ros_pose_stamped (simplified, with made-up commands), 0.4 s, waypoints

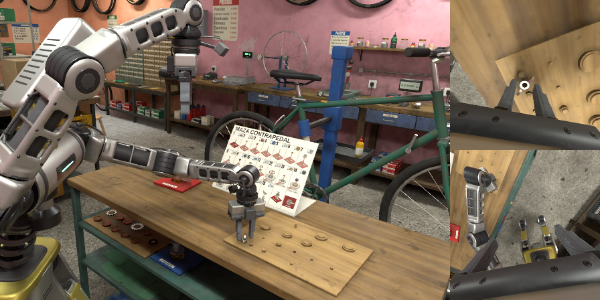R 404 26 497, 0 0 -100, 0 -100 0, 110. L 585 192 35, 0 0 -100, 97 24 0, 32. Base. Camera 454 -848 661, 5 95 -31, 100 -4 3
right_pose: {position: {x: 0.4037, y: 0.0259, z: 0.4969}, orientation: {x: -1.000, y: 0.000, z: 0.000, w: 0.000}}
right_gripper: {position: 0.1100}
left_pose: {position: {x: 0.5849, y: 0.1918, z: 0.0351}, orientation: {x: 0.615, y: 0.789, z: -0.001, w: 0.002}}
left_gripper: {position: 0.0316}
base: {forward: 0.0000, left: 0.0000, turn_left: 0.000}

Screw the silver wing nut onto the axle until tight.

right_pose: {position: {x: 0.4031, y: 0.0267, z: 0.4969}, orientation: {x: -1.000, y: 0.000, z: 0.000, w: 0.000}}
left_pose: {position: {x: 0.5842, y: 0.1917, z: 0.0241}, orientation: {x: 0.619, y: 0.786, z: 0.000, w: 0.003}}
base: {forward: 0.0002, left: -0.0001, turn_left: 0.000}
